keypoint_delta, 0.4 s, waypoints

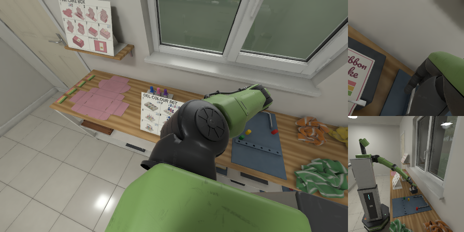R 489 693 530, 6 99 -9, 38 6 92, 24, tips 15 20 124, 15 74 125, 6 43 74, -10 40 66. Base. Head -72 56. Camera 1563, 0 83 56, 100 0 0

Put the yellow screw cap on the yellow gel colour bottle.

R555537381524485461513497454t500500500i500500500m500500500r500500500 B500500500
